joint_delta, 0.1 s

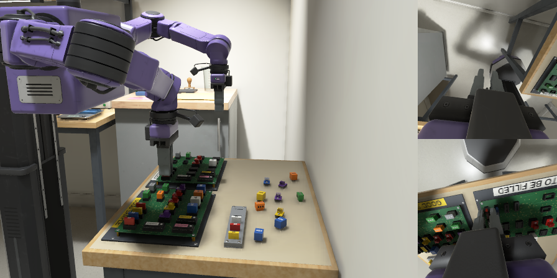R joints 88 41 71 132 -79 -91 -60, 318 -89 44, 0 0 -100, 1 100 0, 15. L joints 163 75 7 123 71 88 -171, 402 365 128, 1 0 -100, 0 -100 0, 19. Torso joints 745. Base. Camera 560 -996 357, -14 96 -24, 99 14 -1

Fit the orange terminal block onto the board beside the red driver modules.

R513508514508528485506500 L500501499501499499500500 B500500500
